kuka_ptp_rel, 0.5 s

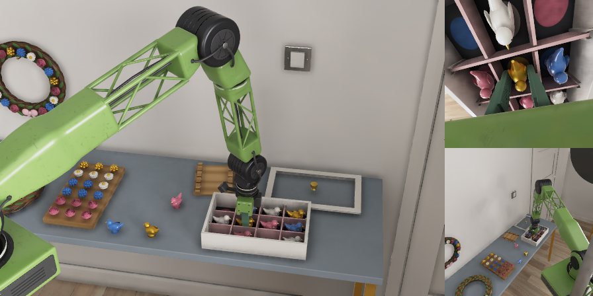R joints 13 69 100 1 11 49, 834 -176 21, 0 0 -100, 89 45 0, 31. Torso joints 881. Base. Camera -399 -1047 1339, 65 51 -56, 61 -80 -2

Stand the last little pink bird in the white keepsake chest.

PTP_REL {A1 -0.74, A2 -4.51, A3 2.62, A4 -0.26, A5 1.86, A6 -2.00}
GRIP(43.7)
